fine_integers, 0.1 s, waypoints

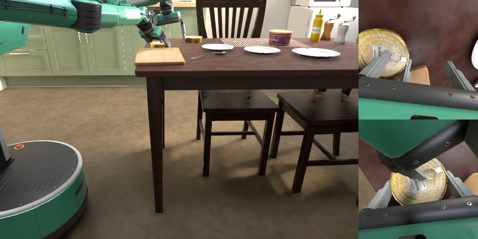R 663 366 770, 39 59 -71, 83 -55 -1, 100. L 730 354 801, 19 -5 -98, 94 -29 19, 110. Camera 712 -1059 1021, 3 90 -43, 100 -4 0
66265,36584,76980,-22958,-12298,-9475,10002,73003,35405,80107,23965,17733,1755,11000

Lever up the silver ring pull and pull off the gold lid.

65285,37122,76878,-22722,-12560,-9402,9002,74287,34801,80040,23685,17544,2084,11000
